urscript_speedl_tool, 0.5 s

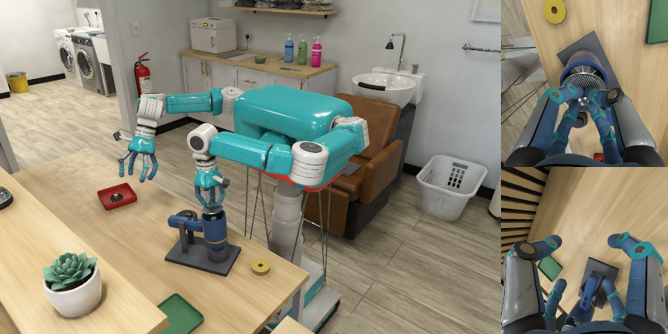R -369 556 969, -24 89 -38, 75 42 52, 77, tips 0 -45 123, 46 0 123, 0 46 123, -45 0 123. L -123 605 874, 5 100 -4, -8 -3 -100, 8, tips 0 10 123, 11 0 123, 0 -12 123, -10 0 123. Base. Camera 819, -1 48 88, 100 1 0

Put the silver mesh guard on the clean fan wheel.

speedl(in_tool([0.000, 0.000, 0.000, 0.00, 0.00, 0.00]), a=5) # right
rq_move(98) # right
set_thumb([0.000, 0.000, 0.000]) # right
set_index([0.000, 0.000, 0.000]) # right
set_middle([0.000, 0.000, 0.000]) # right
set_ring([0.000, 0.000, 0.000]) # right
speedl(in_tool([-0.002, 0.003, 0.041, 0.01, 0.02, 0.00]), a=5) # left
rq_move(255) # left
set_thumb([0.000, 0.000, 0.000]) # left
set_index([0.000, 0.000, 0.000]) # left
set_middle([0.000, 0.000, 0.000]) # left
set_ring([0.000, 0.000, 0.000]) # left
set_base([0.000, 0.000, 0.000])
